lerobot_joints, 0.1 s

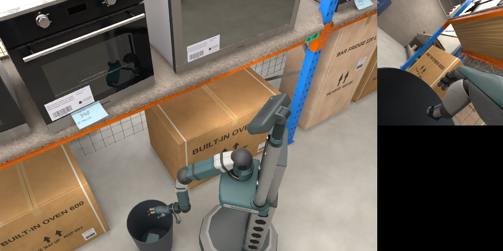R joints -12 112 72 -76 0, 573 123 464, 56 12 -82, 80 17 58, 55, tips 15 12 124, 21 82 125, 4 82 125. Torso joints 603. Camera 53 1011 2401, 19 -66 -73, -97 -24 -3
{"j1.pos": -11.8, "j2.pos": 111.8, "j3.pos": 71.8, "j4.pos": -75.7, "j5.pos": 0.0, "grip.pos": 58, "thumb_x.pos": 14.7, "thumb_y.pos": 11.5, "thumb_z.pos": 124.4, "index_x.pos": 20.7, "index_y.pos": 81.9, "index_z.pos": 125.2, "middle_x.pos": 3.8, "middle_y.pos": 81.8, "middle_z.pos": 125.1, "t1.pos": 603.1}

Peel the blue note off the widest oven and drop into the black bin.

{"j1.pos": -11.7, "j2.pos": 104.8, "j3.pos": 84.8, "j4.pos": -82.6, "j5.pos": 0.1, "grip.pos": 57, "thumb_x.pos": 14.9, "thumb_y.pos": 11.1, "thumb_z.pos": 124.2, "index_x.pos": 20.3, "index_y.pos": 82.5, "index_z.pos": 125.0, "middle_x.pos": 3.2, "middle_y.pos": 82.1, "middle_z.pos": 124.8, "t1.pos": 603.0}
